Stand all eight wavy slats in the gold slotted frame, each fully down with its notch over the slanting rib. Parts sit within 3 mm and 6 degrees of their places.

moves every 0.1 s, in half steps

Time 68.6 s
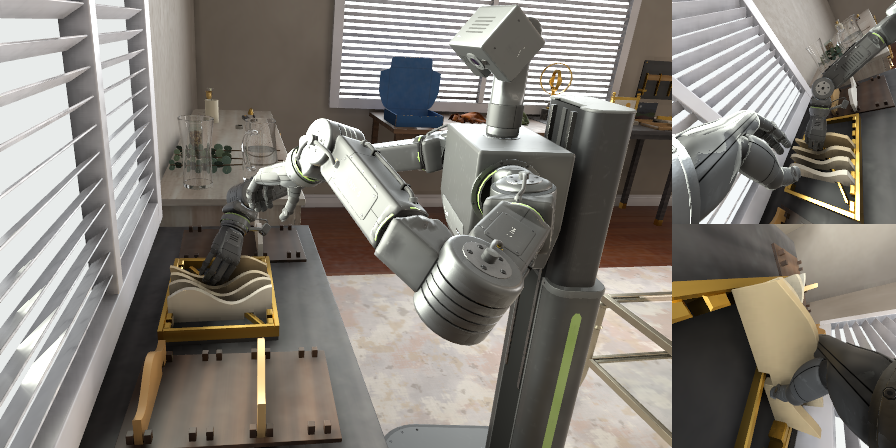C521 R444634499452587485526498404007t511526606i517547605m503546604r490546601l477545592e517583578 L479578463484596524576527441026t512480604i518441605m503442605r489441602l477440592e547567379

hold
Rt504522492i500493497
hold
hold
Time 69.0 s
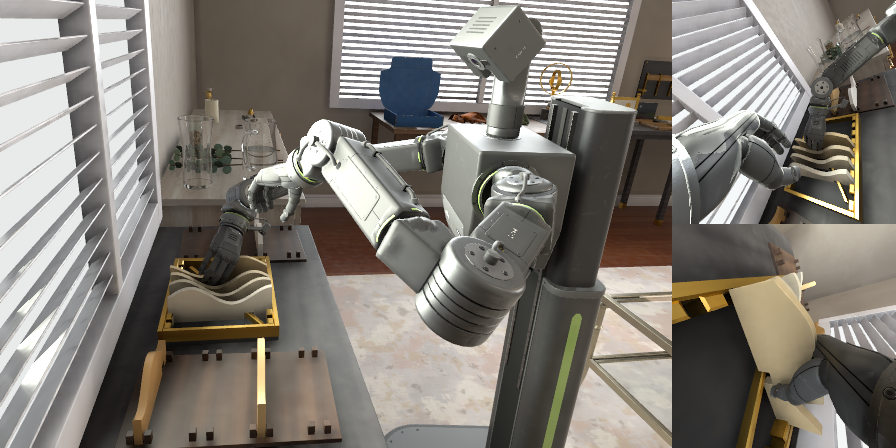C521 R443634499453587485525497403007t511528605i518548606m503548605r490547602l477545592e517584578 L479578462484596524576527441026t512480604i518441605m503442605r489441602l477440592e548567379

Rt503519493i499490496m500497498 L503500504
R516496490
R515498492
R514500494501494507500
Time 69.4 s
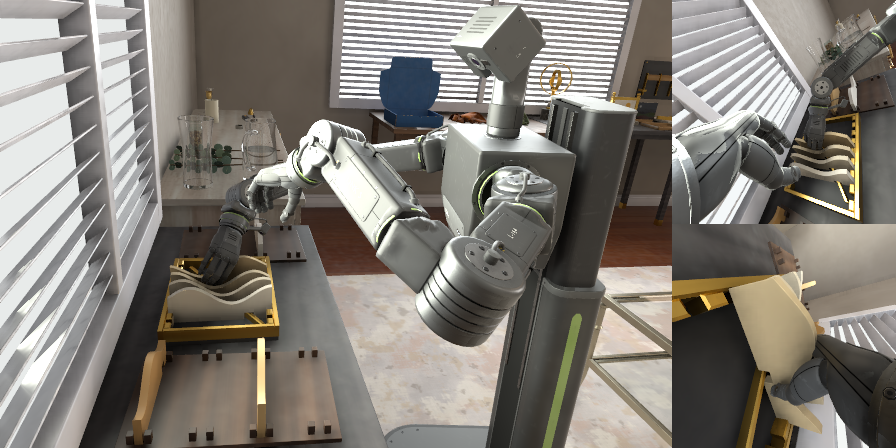C521 R443634500453587485525497403007t511529605i517549606m503548604r490547602l477545592e517584578 L479578462484596524576527441026t512480604i518441605m503442605r489441602l477440592e548567379

R517504493502492510500
R517504493504494515500
R519504494504494518500
R519506494506494519500t502517495r500498499
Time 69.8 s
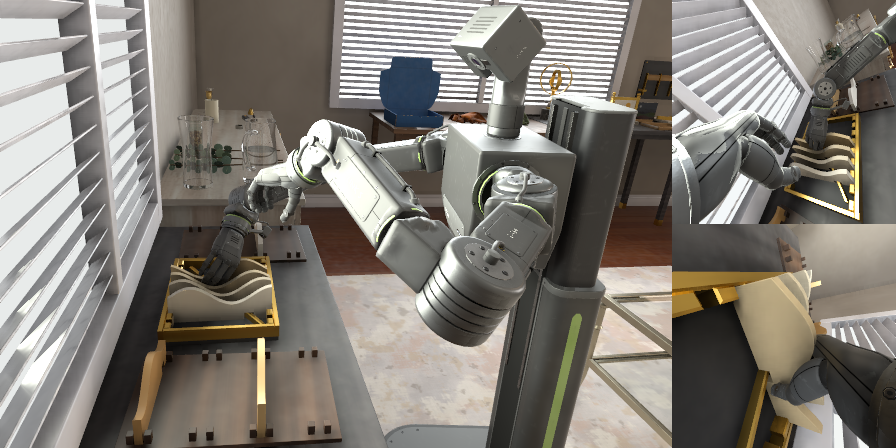C521 R443635500448584486526500403007t512529605i517549606m503548604r490548602l477545592e518584579 L479578462484596524576527441026t512480604i518441605m503442605r489441602l477440592e548567379

R519508494507494517500m501498499
R516508495506496514500
hold
R512496495500498500500t500518494 L505502503
